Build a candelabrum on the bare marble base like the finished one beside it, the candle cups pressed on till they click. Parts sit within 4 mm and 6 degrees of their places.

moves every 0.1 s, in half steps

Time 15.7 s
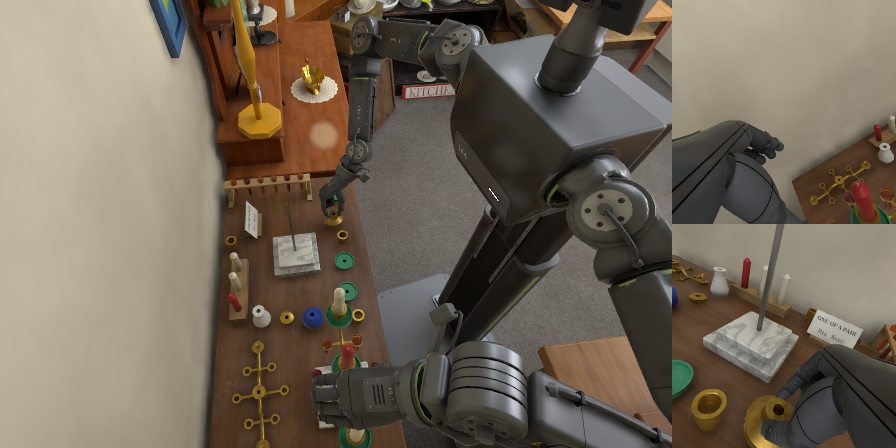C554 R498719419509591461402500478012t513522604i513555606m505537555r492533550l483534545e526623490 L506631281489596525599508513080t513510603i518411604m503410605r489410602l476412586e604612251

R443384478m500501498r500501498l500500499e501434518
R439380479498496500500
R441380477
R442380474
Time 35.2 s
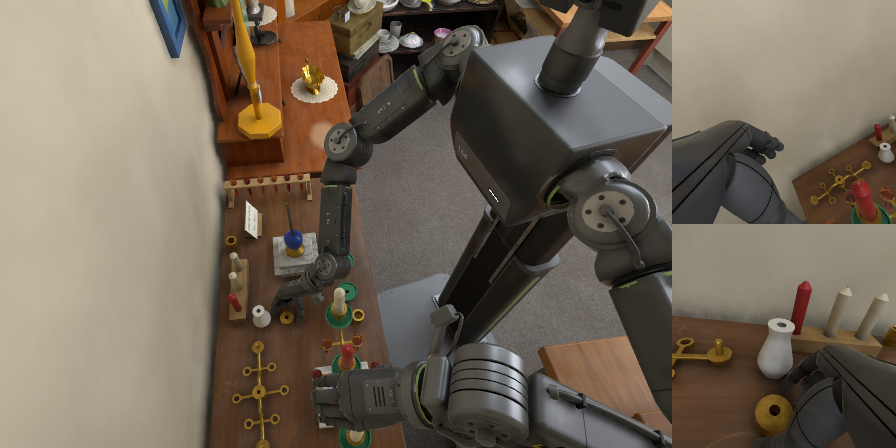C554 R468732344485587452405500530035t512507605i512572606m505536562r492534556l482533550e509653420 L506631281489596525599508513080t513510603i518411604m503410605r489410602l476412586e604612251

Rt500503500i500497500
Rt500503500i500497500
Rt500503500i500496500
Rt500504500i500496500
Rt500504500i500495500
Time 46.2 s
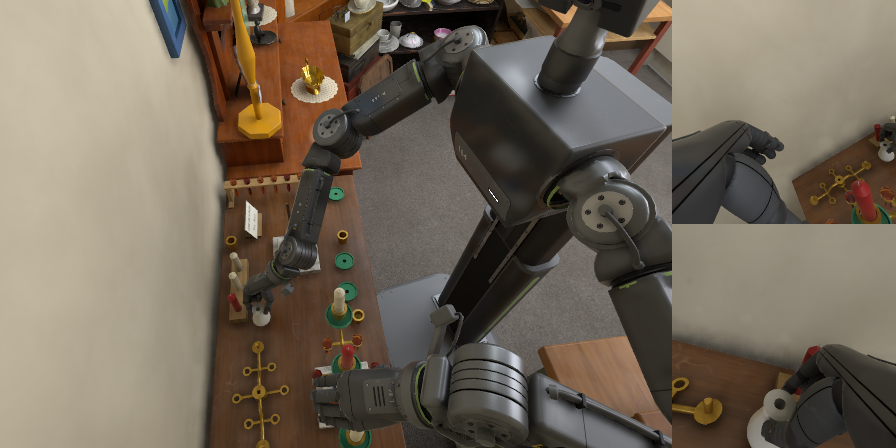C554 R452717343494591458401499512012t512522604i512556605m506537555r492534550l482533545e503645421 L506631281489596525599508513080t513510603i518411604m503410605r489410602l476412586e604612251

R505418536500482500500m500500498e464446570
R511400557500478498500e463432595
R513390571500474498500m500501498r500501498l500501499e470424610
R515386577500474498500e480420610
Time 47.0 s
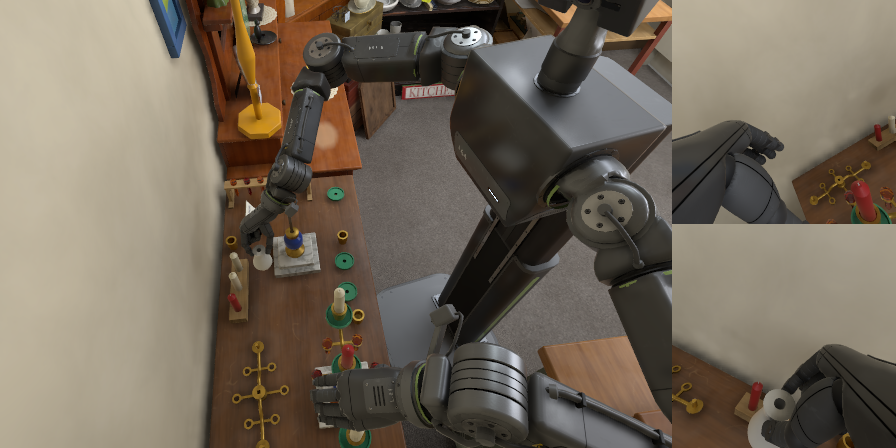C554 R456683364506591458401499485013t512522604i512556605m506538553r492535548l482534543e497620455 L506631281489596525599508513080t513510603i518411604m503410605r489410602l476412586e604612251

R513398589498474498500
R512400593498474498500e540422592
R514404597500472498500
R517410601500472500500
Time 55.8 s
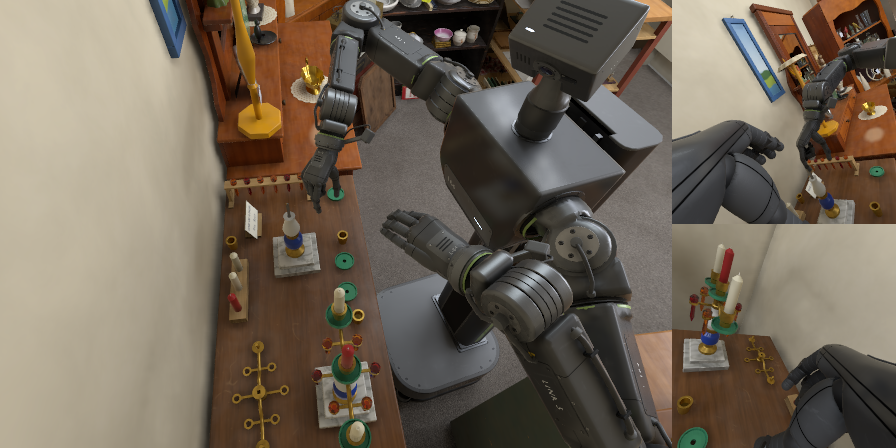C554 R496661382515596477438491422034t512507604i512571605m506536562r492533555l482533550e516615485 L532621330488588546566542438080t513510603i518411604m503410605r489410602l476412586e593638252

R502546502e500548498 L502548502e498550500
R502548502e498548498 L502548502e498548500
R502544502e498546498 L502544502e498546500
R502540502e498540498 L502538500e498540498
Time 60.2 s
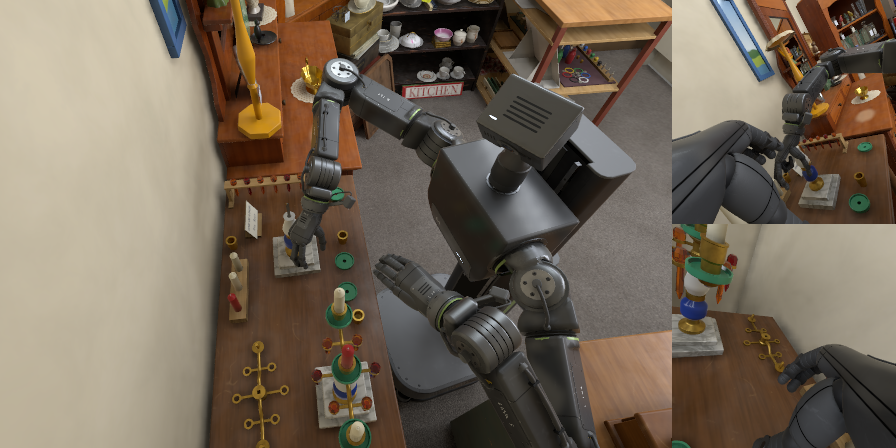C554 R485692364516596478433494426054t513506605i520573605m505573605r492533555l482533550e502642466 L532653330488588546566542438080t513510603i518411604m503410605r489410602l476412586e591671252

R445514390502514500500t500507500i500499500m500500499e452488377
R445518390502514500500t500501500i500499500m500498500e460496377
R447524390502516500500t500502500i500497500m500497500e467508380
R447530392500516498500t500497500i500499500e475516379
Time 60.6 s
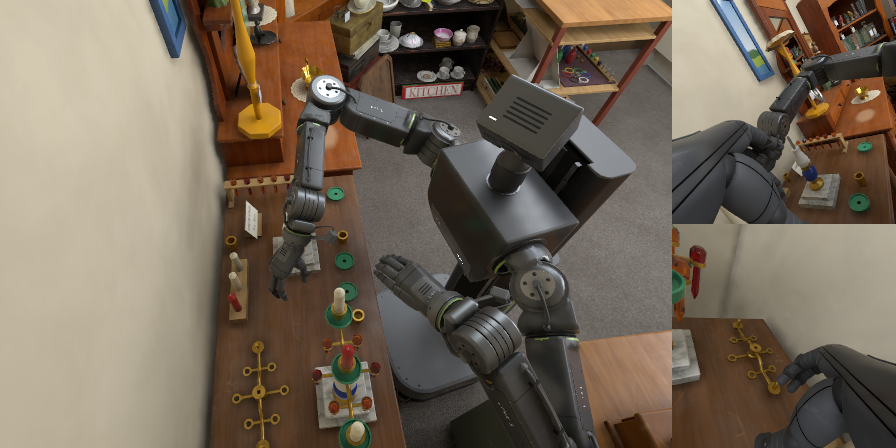C554 R476695347516597479428496431050t513510605i520572605m505573605r492533555l482533550e494641444 L533653330488588546566542438080t513510603i518411604m503410605r489410602l476412586e591671252

R447536394500516498500
R448542398500516500500
R452548399502516500500
R454554399500516500500
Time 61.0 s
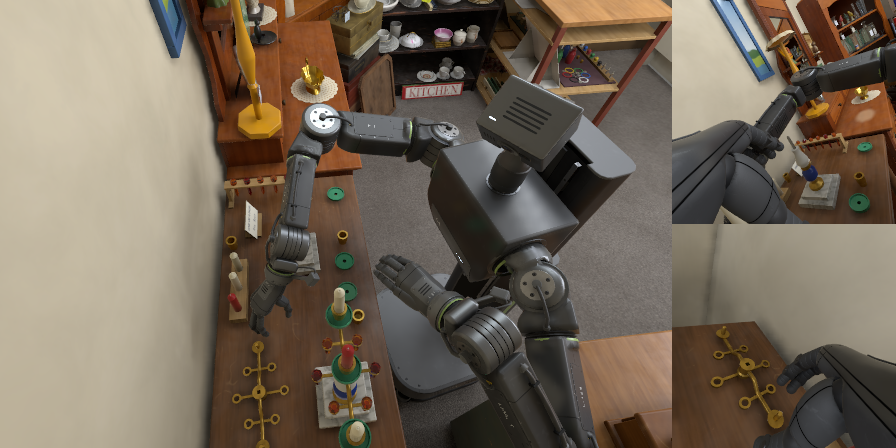C554 R465703326515597479421499438051t513508605i520571605m505572605r492533555l482533550e491646423 L533653330488588546566542438080t513510603i518411604m503410605r489410602l476412586e591671252

R457558400500516500500
R459560400500516500500
R463560403500516502500
R470554418500514502500
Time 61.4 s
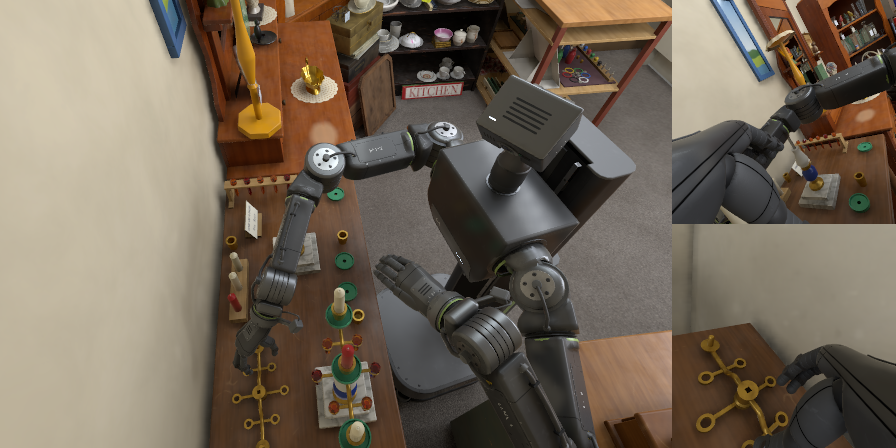C554 R457713308515597478416501446051t513508605i520571605m505572605r492533555l482533550e495657401 L533653330488588546566542438080t513510603i518411604m503410605r489410602l476412586e591671252

R481548441498510502500e542570411
R489534465498508502500e532556443
R495526485
R499512494500504502500
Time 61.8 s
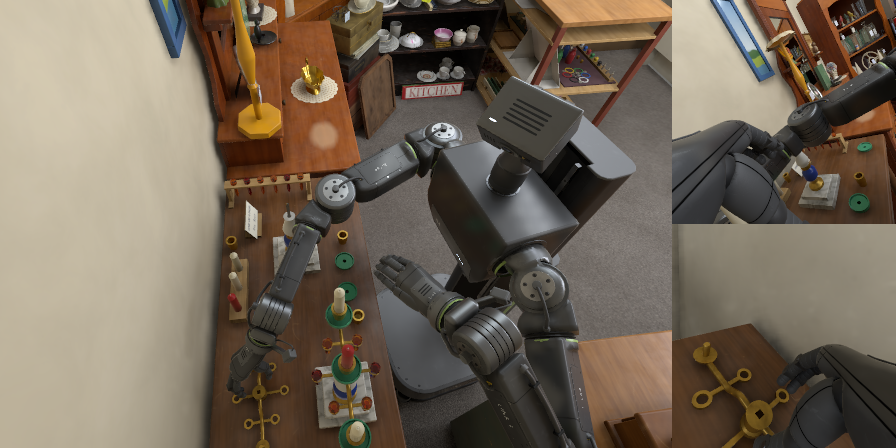C554 R455721299513597478413500450051t513508605i520571605m505572605r492533555l482533550e501667389 L533653330488588546566542438080t513510603i518411604m503410605r489410602l476412586e591671252

hold
R502500502
hold
hold
hold
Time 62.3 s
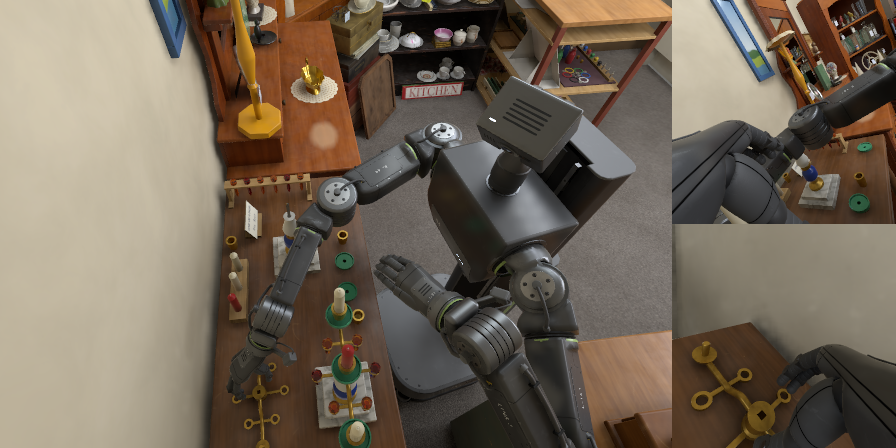C554 R454722299513597478413500451051t513508605i520571605m505572605r492533555l482533550e502667388 L533653330488588547566542438080t513510603i518411604m503410605r489410602l476412586e591671252

hold
R501496506
hold
hold
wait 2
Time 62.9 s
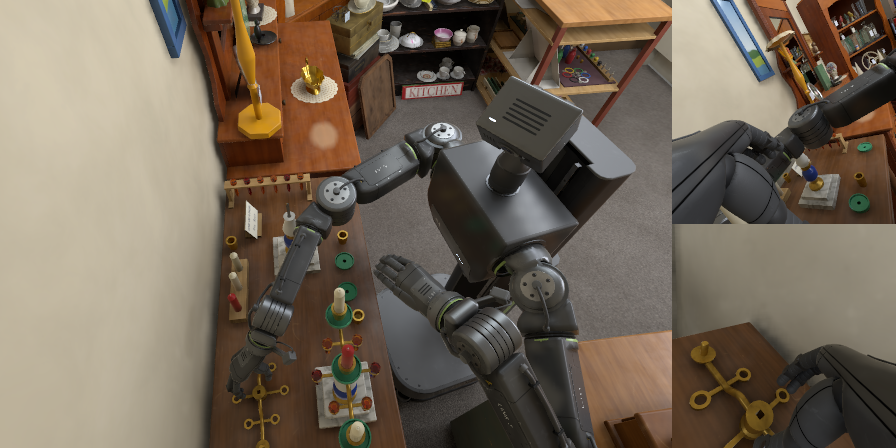C554 R454721299513597478413500451051t513508605i520571605m505572605r492533555l482533550e501667388 L533653330488588547566542438080t513510603i518411604m503410605r489410602l476412586e591671252

R504514499498500500500t500504500i500495500m500495500
R507528495e514534487
R509538492t500504500i500495500m500495500e519544482
R507538493t500504500i500495500m500495500e523544479
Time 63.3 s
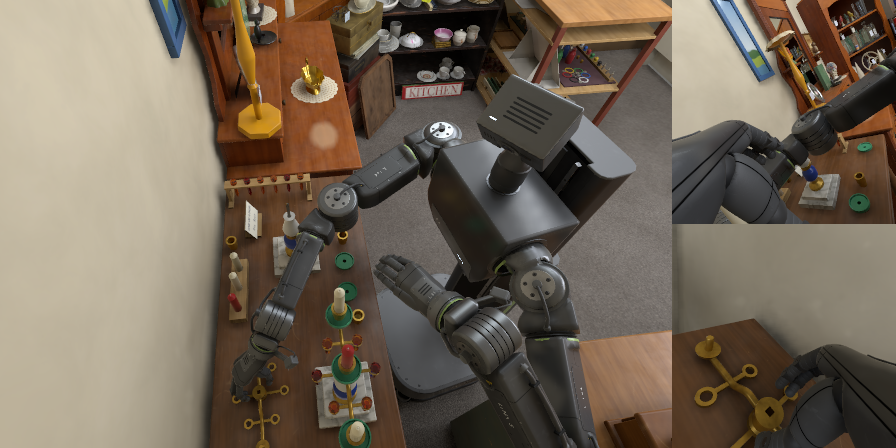C554 R455725298513597477413500451043t513511605i520566605m505567605r492533555l482533550e503671387 L533653330488588546566542438080t513510603i518411604m503410605r489410602l476412586e591671252

R506532497t500504500i500495500m500495500
R506524497t500504500i500495500m500495500
Rt500504500i500495500m500495500
Rt500505500i500495500m500495500
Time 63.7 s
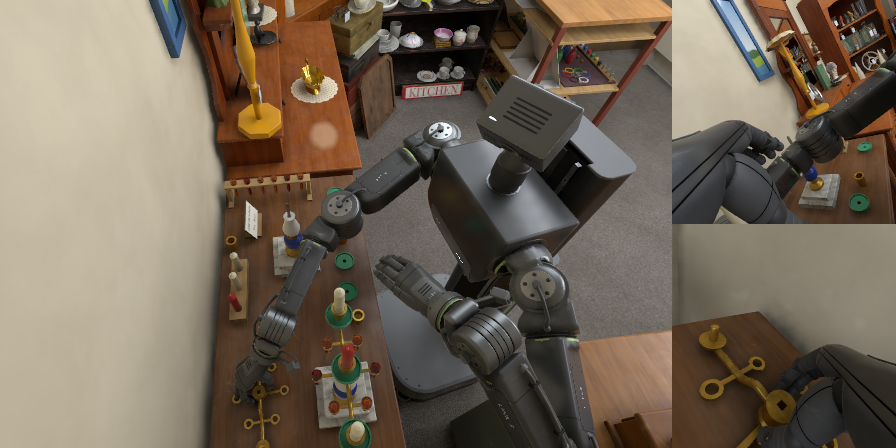C554 R455730297513597477413500451031t513516605i520560605m505560605r492533555l482533550e505675385 L533653330488588546566542438080t513510603i518411604m503410605r489410602l476412586e591671252

R503498504t500505500i500495500m500495500
Rt500505500i500494500m500495500
Rt500505500i500494500m500495500
Rt500501500i500498500m500499500
Rt500508498i499497499m500497499
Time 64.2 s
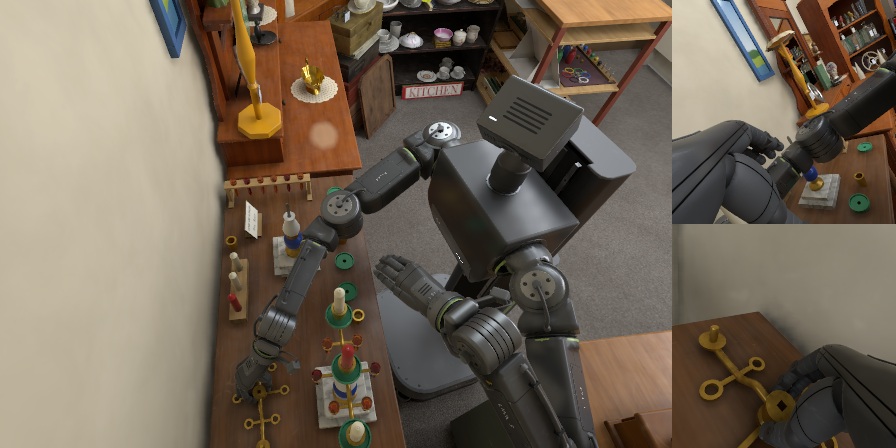C554 R456730297513597477413500451023t513520605i520555606m505556606r492533555l482533550e505675385 L533653330488588547566542438080t513510603i518411604m503410605r489410602l476412586e591671252

Rt501515496i499494498m500494497r500500498l500500498
Rt501519494i499491497m500491496l501500498
Rr500500497
R501494504t501519494i498490497m500490496l501500498
R501488504r500500498
R501470508r500500498l500500498
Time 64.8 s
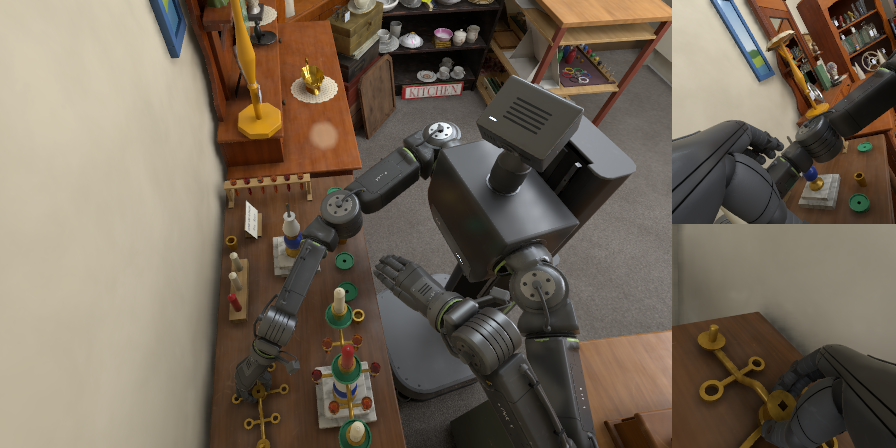C554 R455730297513597477413500451021t513521604i520554605m505556605r492533552l483533546e505675385 L532653330488588547566542438080t513510603i518411604m503410605r489410602l476412586e591671252

R503448518
R504426540500502500500t502519494r500500498l500500498
R504410564
R505400582e446444600
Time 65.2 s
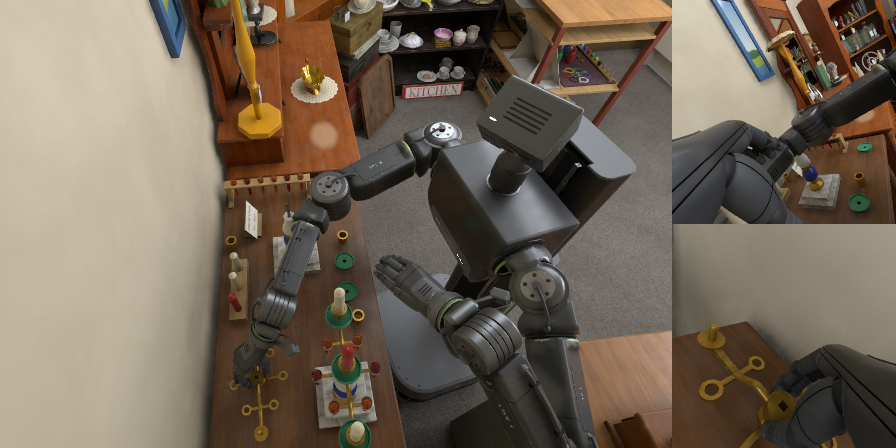C554 R456719302512597477412500452021t513522604i520554605m505556605r492533550l482533545e498670394 L533653330488588547566542438080t513510603i518411604m503410605r489410602l476412586e591671252

R509398588r500501498l500501499e454438600
R512398587
R514400585
R518398584
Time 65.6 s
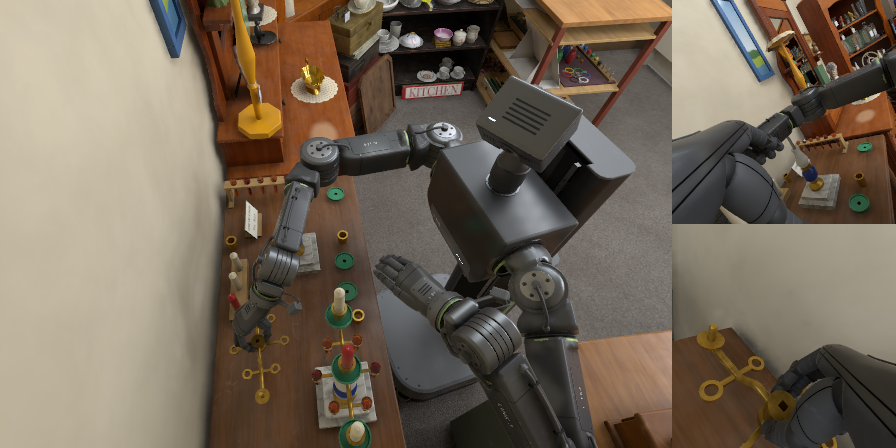C554 R457702317512597477412499452021t513522604i520554605m505556605r492534548l482534544e491659413 L533653330488588547566542438080t513510603i518411604m503410605r489410602l476412586e591671252

R522400585r499501499l500501499
R529402586e495446582
R531402586e503438581
R531402586e509438578
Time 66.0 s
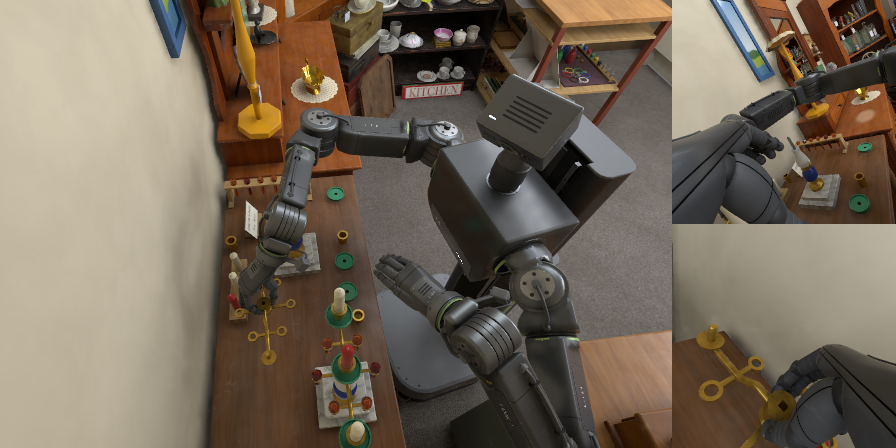C554 R462683333512597477412499452021t513522604i520554605m505556605r491535547l482535543e491650428 L533653330488588547566542438080t513510603i518411604m503410605r489410602l476412586e592671252

R529404586502502498500e513452577
R522412594e515464581
R517422603e521468588
R516438615t503519494r500501500l500501500e531464600
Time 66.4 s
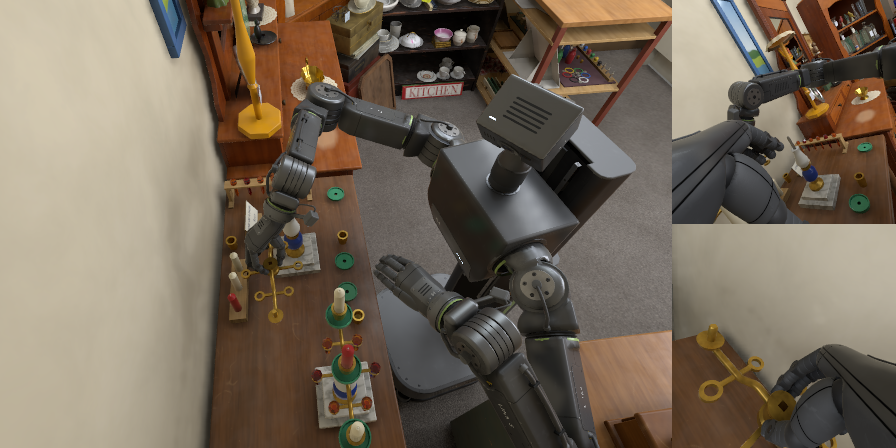C554 R466668349512597477412500453021t513522604i520554605m505556605r491535547l482535543e493642443 L532653330488588547566542438080t513510603i518411604m503410605r489410602l476412586e592671252

R515450621e539470607
R514464626
R514474628
R512484630
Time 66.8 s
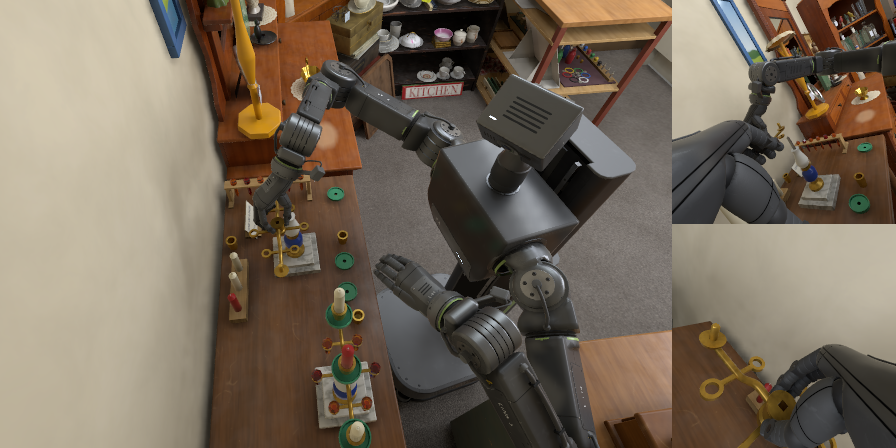C554 R469663371512597477412500453021t514522604i520554605m505555605r491536547l482535543e501639462 L533653330488588547566542438080t513510603i518411604m503410605r489410602l476412586e592671252

R512490626
R511500610
R508508586502500500500
R507512556
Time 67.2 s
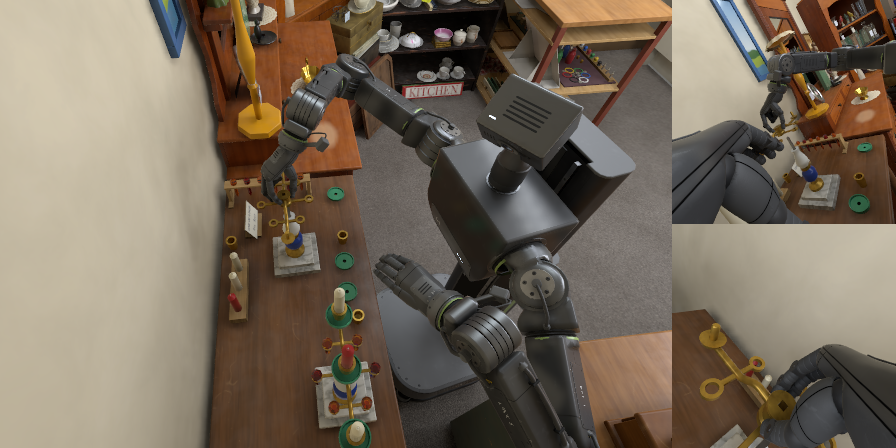C554 R471663389512597477412500453021t514522604i520554605m505555605r491536547l482535543e510645477 L533653331488588546566542438080t513510603i518411604m503410605r489410602l476412586e591671252

R504512530
hold
R503504504
hold
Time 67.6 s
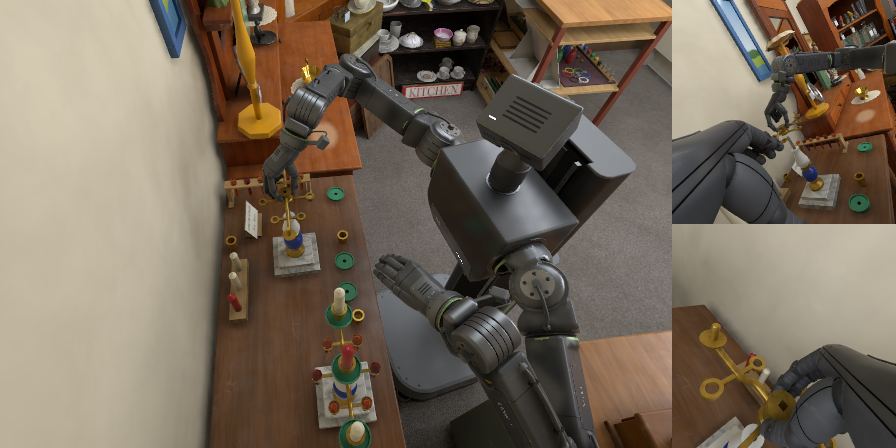C554 R471665392512597478412500453021t514522604i520554605m505555605r491536547l482535543e512646480 L532653330488588546566542438080t513510603i518411604m503410605r489410602l476412586e591671252

hold
hold
Rt501519495
hold
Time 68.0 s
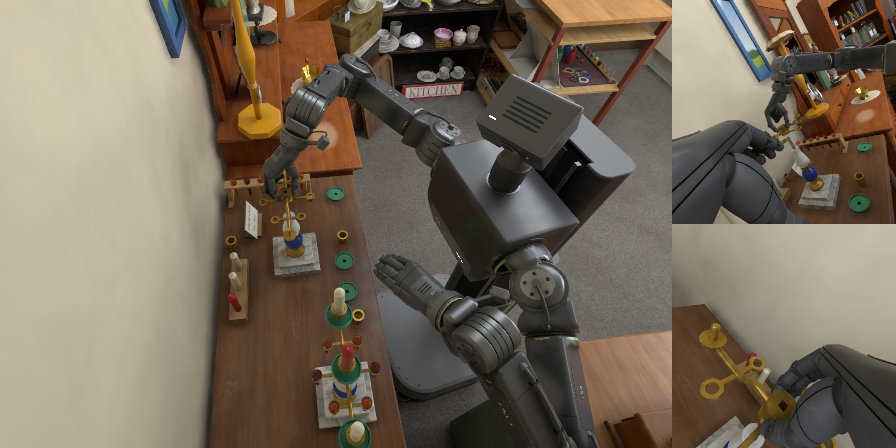C554 R471665392512597478412500453021t513522605i520554605m505555605r491536547l482535543e512646480 L532653330488588546566542438080t513510603i518411604m503410605r489410602l476412586e591671252

R502496500
R502496498
hold
hold
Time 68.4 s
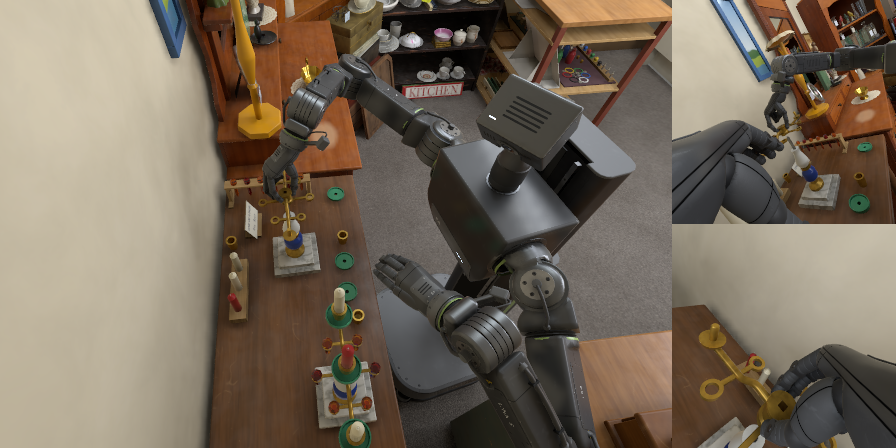C554 R471665391512597478412500453021t513521605i520554605m505555605r491536547l482535543e512646480 L532653330488588546566542438080t513510603i518411604m503410605r489410602l476412586e591671252

hold
R504506501502502502500
R504514499505502503500
R504522499e500502502
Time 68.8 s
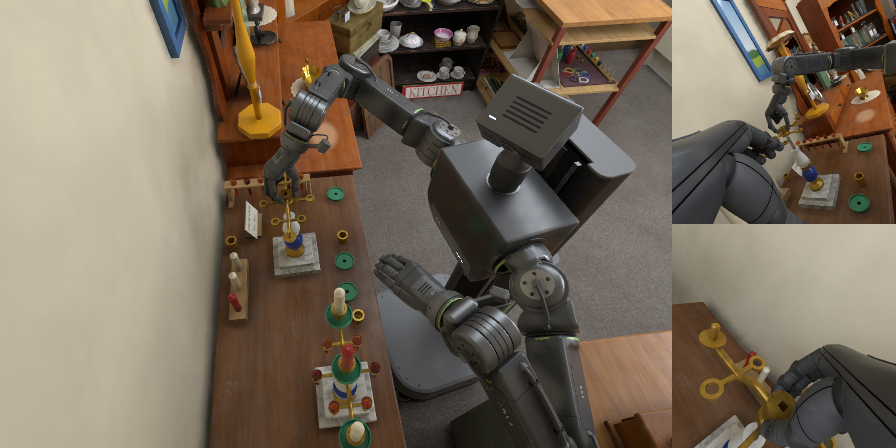C554 R471667391511597479411500454021t513521605i520554605m505555605r491536547l482535543e512646480 L532653330488588546566542438080t513510603i518411604m503410605r489410602l476412586e591671252

R502528500e503502504
R502536502
R502544502
R502548502
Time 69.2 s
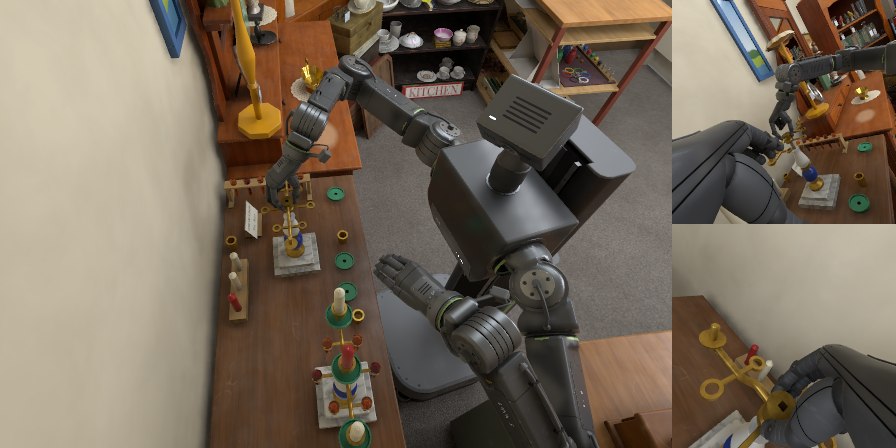C554 R471674391511597480411500454021t513521605i520554605m505555605r491536547l482535543e512648481 L532653330488588546566542438080t513510603i518411604m503410605r489410602l476412586e591671252

R502546502
R502536502
R502524502
hold
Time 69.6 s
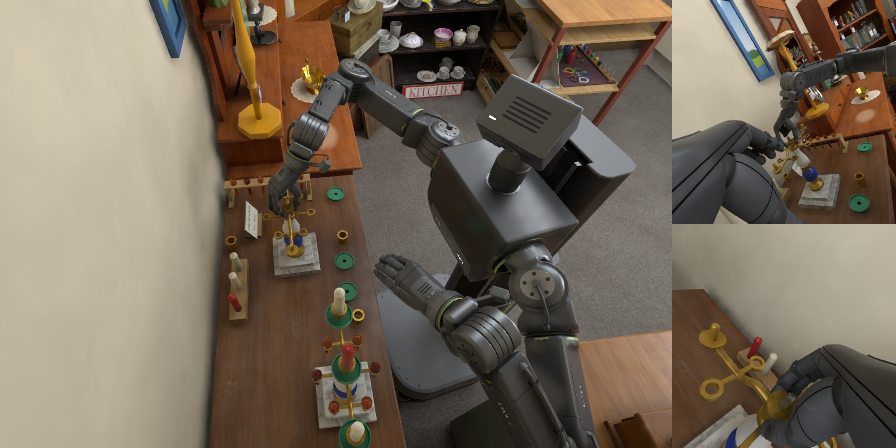C554 R471680391511597480411500454021t513521605i520554605m505555605r491536547l482535543e513650482 L532653330488588546566542438080t513510603i518411604m503410605r489410602l476412586e591671252

R502502500
hold
hold
Rt500510498i500495499m500495499
R502496502t500499500i500499500m500499500
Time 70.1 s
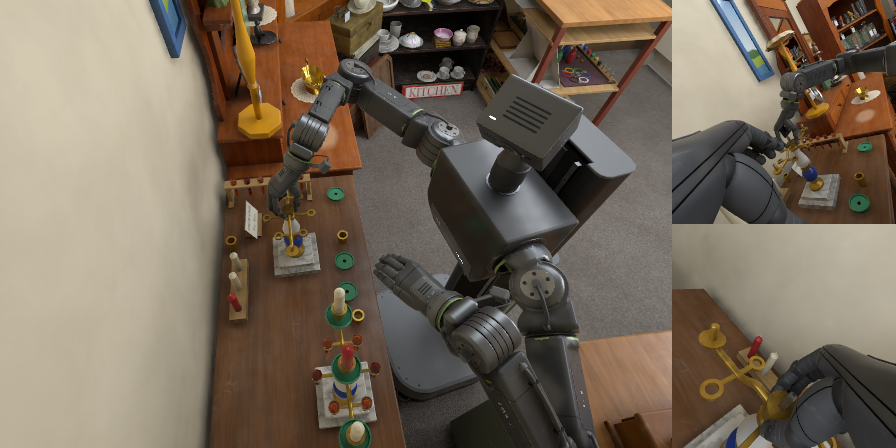C554 R471681391511597480411500454022t513521605i520554606m505556606r491536547l482535543e513651482 L532653330488588546566542438080t513510603i518411604m503410605r489410602l476412586e591671252

Ri500501500m500501500
R502494502t500499500i499502500m500502500
R501480504t500499500i499502500
R496464511t500498500i500503500m500503500
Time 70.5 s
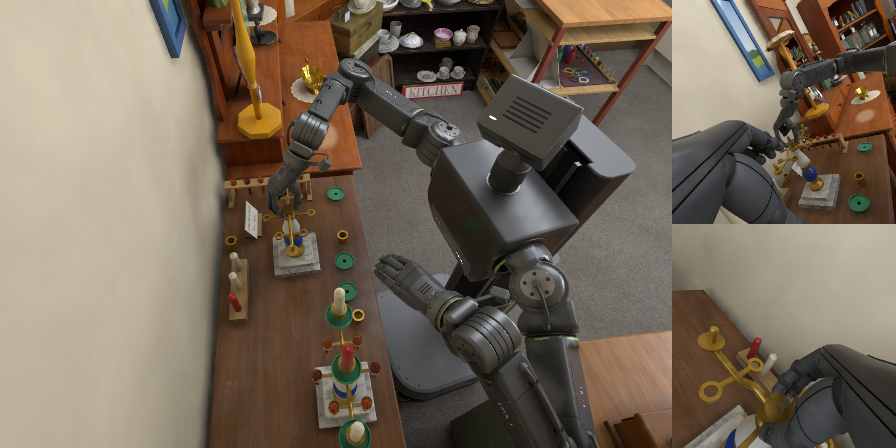C554 R471679392511597479411500454026t513519605i520557606m505558606r491536547l482535543e513650482 L533653330488588546566542438080t513510603i518411604m503410605r489410602l476412586e591671252

R482448526502502502500t500493499i500509499m500508499r500500501l500498502
R465448543505502503500t500491499i500511499m500510499r500498505l500499502
R443470564509504504500i500509500m500508500l501498505
R427500577509504506500r500499503l501499503
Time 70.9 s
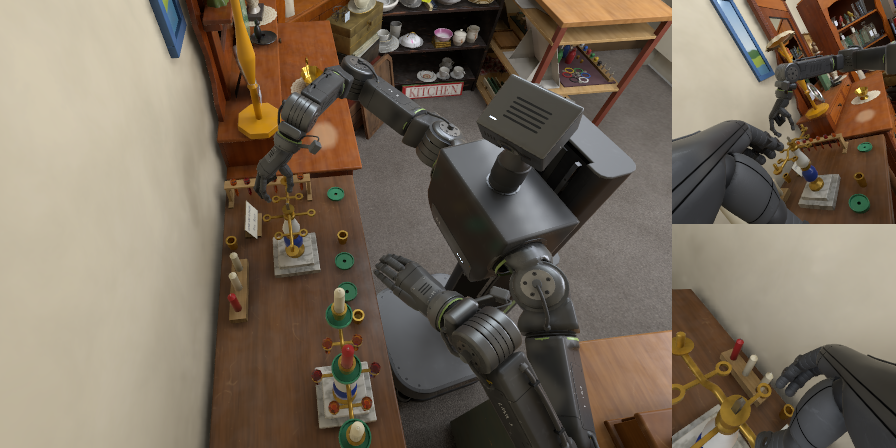C554 R465671398509598482411500455043t513511604i520567605m506567605r492534551l482534545e514649483 L533653330488588546566542438080t513510603i518411604m503410605r489410602l476412586e591671252

R418528585511504506500t500499500r500500502e513514516
R416540585511504506500r500500502l500500501e510512512
R421548588511504506500
R425552588509506506500r500500502l500500501
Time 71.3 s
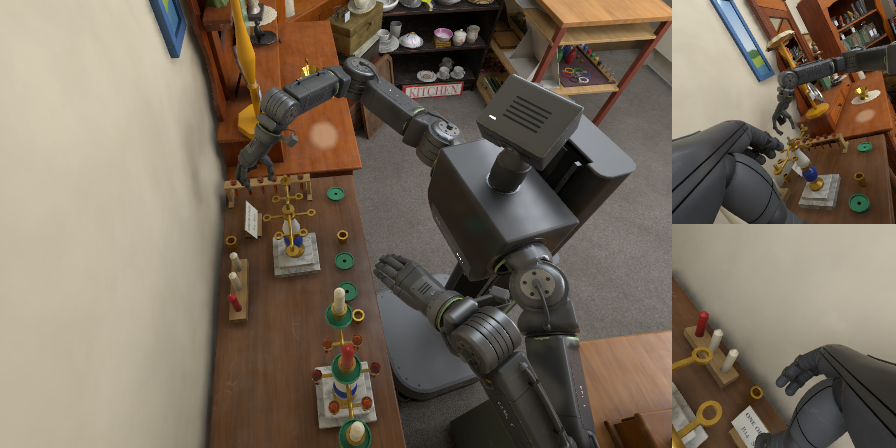C554 R449679415506599489410500457046t513510604i520569606m506568605r492534554l482533548e516651485 L532653330488588546566542438080t513510603i518411604m503410605r489410602l476412586e591671252

R427554589509504506500r500500502l500500501
R427558589509504504500l500500501
R427560587509504504500l500500501
R426562583509504504500
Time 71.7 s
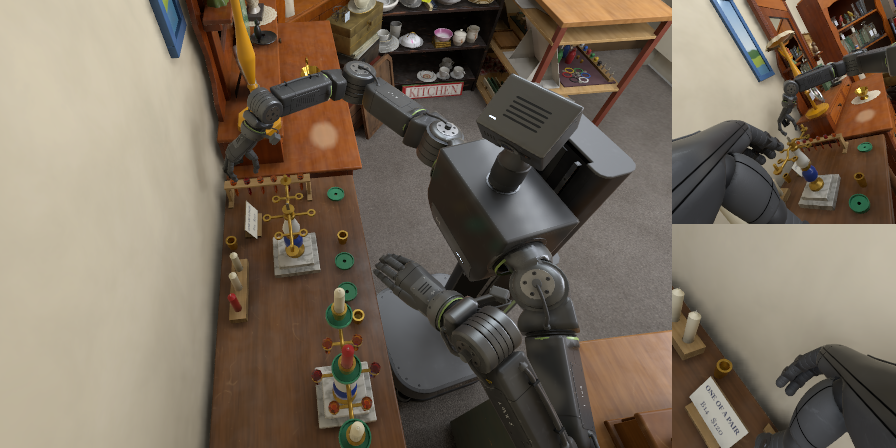C554 R436689431504600493409501459046t513510604i520569606m506568605r492534555l482533549e517655486 L532653331488588546566542438080t513510603i518411604m503410605r489410602l476412586e591671252

R425564579509504506500l501500501
R426566573509504506500e476512478
R436562561509504504500e475510476
R452554546507502505500
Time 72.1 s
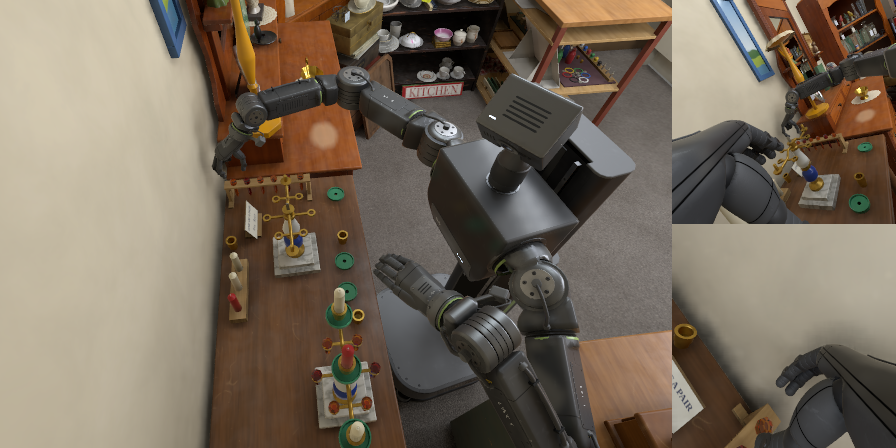C554 R423700444502600498408501461046t513510604i520568606m506568605r492534555l482533550e513657484 L532653331488588546566542438080t513510603i518411604m503410605r489410602l476412586e591671252

R473540528505502505500
R486526513
R497512505
R500504500
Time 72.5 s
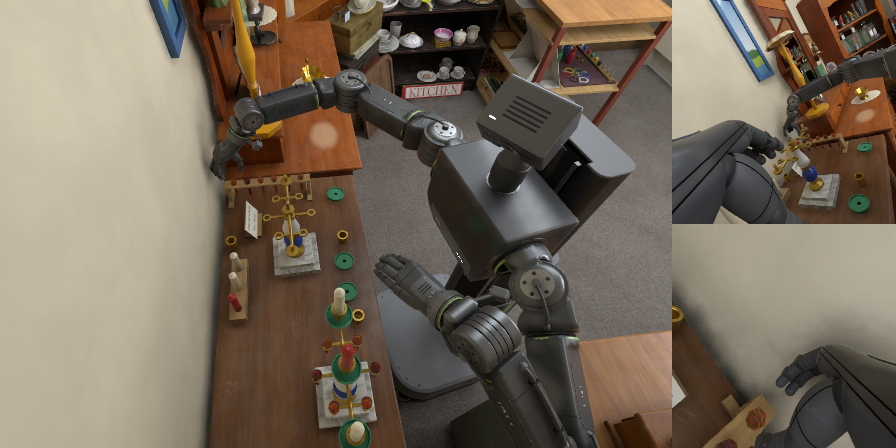C554 R421705447500600500408500461046t513510604i520568606m506568605r492534556l482533550e512659482 L532653331488588546566542438080t513510603i518411604m503410605r489410602l476412586e591671252

hold
hold
hold
R502514498t500506501i500495500m500495500
R502530498
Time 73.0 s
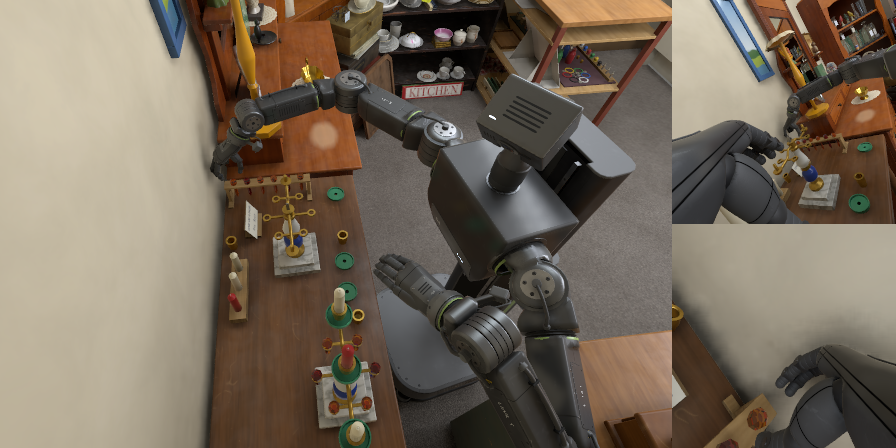C554 R421706447500600500408500461041t513513605i520566606m505566605r492534556l482533550e512659482 L533653331488588546566542438080t513510603i518411604m503410605r489410602l476412586e591671252

R502540498t500505500i500495500m500495500
R502538500t500505500i500494500m500495500
R502530500t500505500i500494500m500495500
R502522500i500494500m500495500
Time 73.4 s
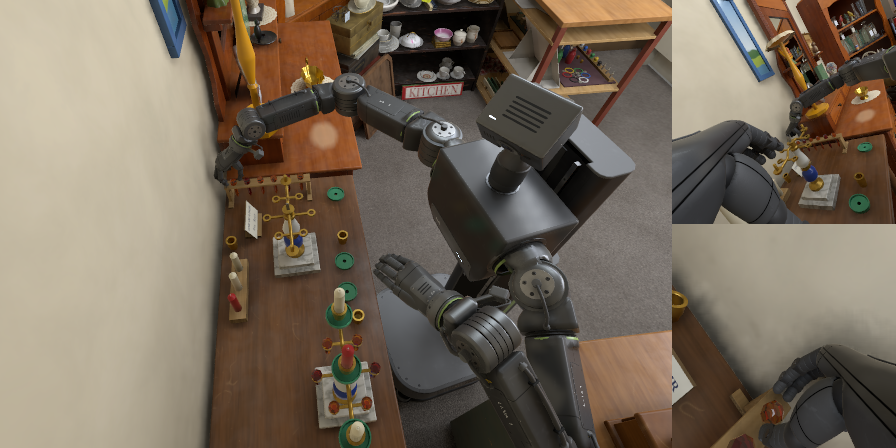C554 R420713447500600500408500461030t513518605i520560606m505561605r492534556l482533550e512662482 L532653331488588546566542438080t513510603i518411604m503410605r489410602l476412586e591671252

R502510500t500505500i500494500m500494500
Rt500506500i500494500m500494500
Rt500506500i500494500m500494500
Rt500505500i500493500m500494500
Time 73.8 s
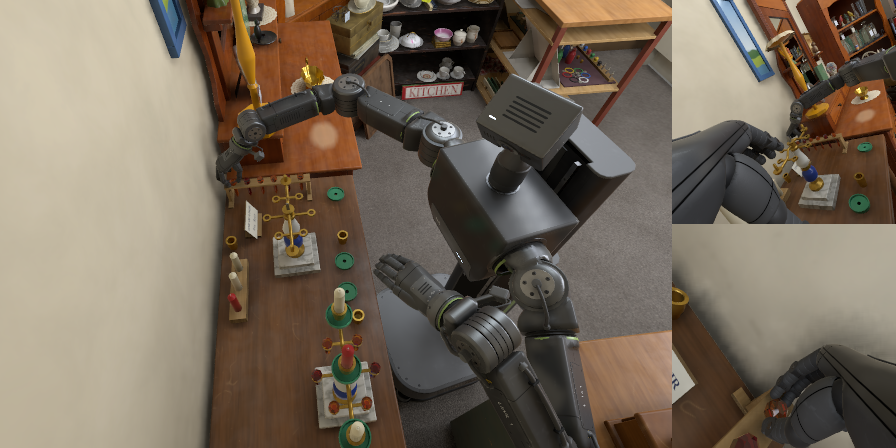C554 R420714447500600500408500461017t513524605i520552606m505554606r492534556l482533550e511662482 L532653331488588546566542438080t513510603i518411604m503410605r489410602l476412586e591671252

Rt500501499i500493499m500499499
Rt500506498i499498499m500498499
Rt501512496i499497498m500497498r500500498l500500499
Rt501513497m500496499l500500498
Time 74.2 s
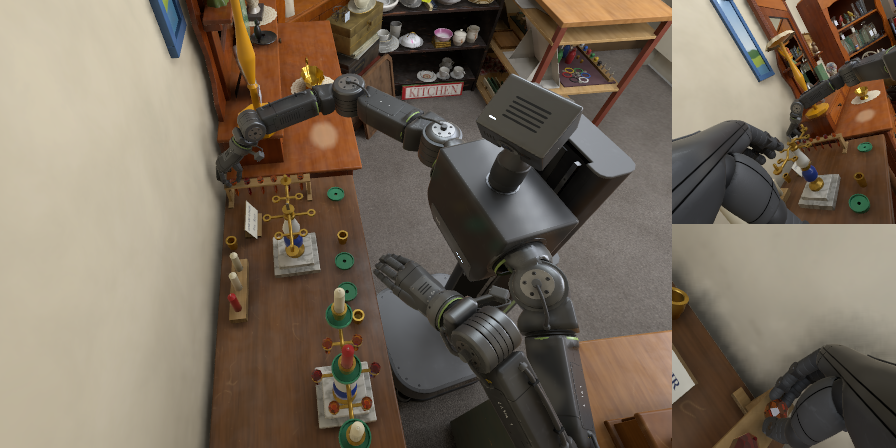C554 R420714447500600500408500461015t513525604i520551606m506553605r492534555l482533549e511662482 L532653331488588546566542438080t513510603i518411604m503410605r489410602l476412586e591671252

Rt501511497r500500497
Rt501509498i499495499m499495498l500500498
R502496500r500500498l500500498
R502490500r500500498
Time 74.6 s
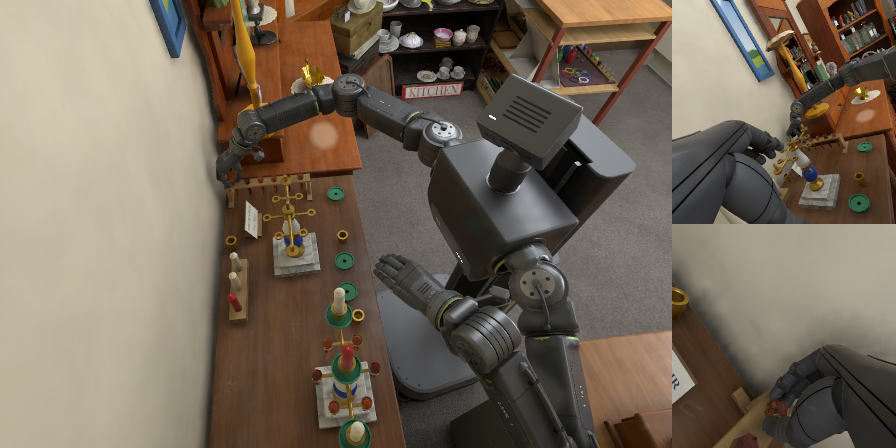C554 R420714447500600500408500461015t513525604i520551606m505553605r492534552l482533547e511662482 L532653331488588546566542438080t513510603i518411604m503410605r489410602l476412586e591671252

R502478500i499495498r500500498l501501498
R502466500
R502452500r500500498l500501498
R502440500
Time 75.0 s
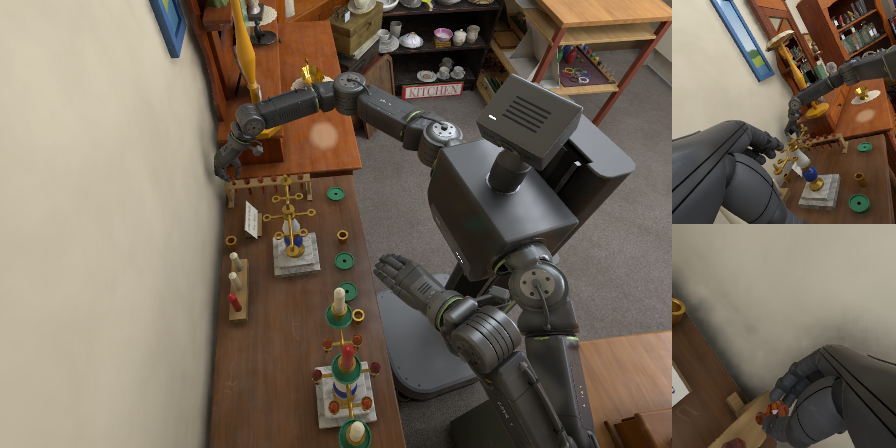C554 R420708447500600500408500462013t514525605i520549605m505553605r492534550l482534545e512661482 L532653331488588546566542438080t513510603i518411604m503410605r489410602l476412586e591671252

R502434500
R504432499t499509498i500499500r500501499l500501499
R507432495500498500500e497474496
R511428484500492500500
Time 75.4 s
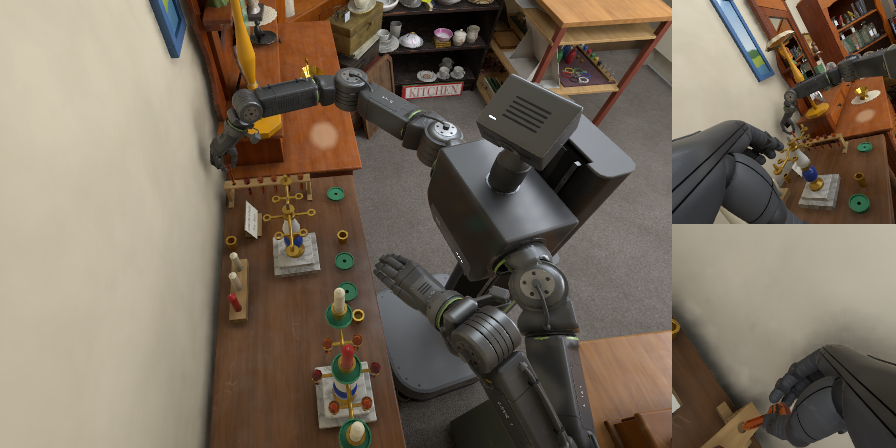C554 R421696446500600500408500461012t514527605i520548605m505554606r492534549l482535544e512657482 L532653331488588546566542438080t513510603i518411604m503410605r489410602l476412586e591671252

R524428457500484500500t499507498i500498500m500494498r500501499
R539428427500476500500t498503499i500499500m500495498
R550430407500470500500r500501500l500499501
R556434398500466498500t498505499m500494498
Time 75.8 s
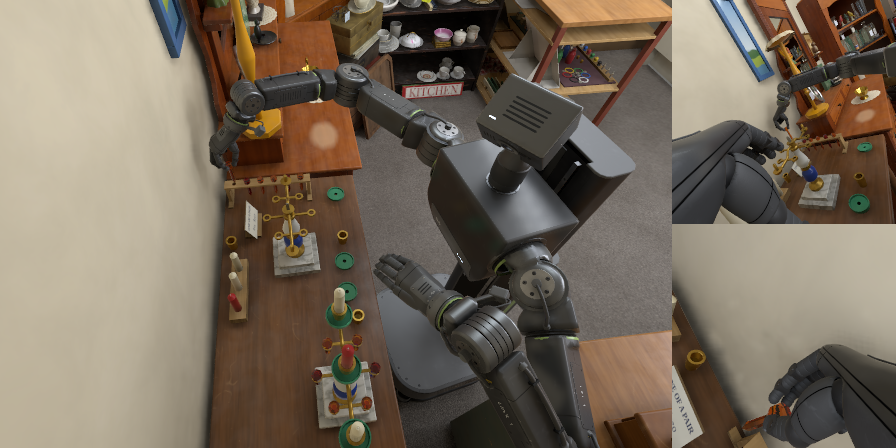C554 R427684433499600500415499448012t513526605i520547605m505554605r492535548l482535544e511653481 L532653331488588546566542438080t513510603i518411604m503410605r489410602l476412586e591671252

R557436393500466498500t499507498
R559440393500466500500t500509497i499499499e483476477
R564440396500464500500t500510497i499498499m500493497r499500499l500501499e485472476
R570442399500464500500t500510497m500492497e485472474
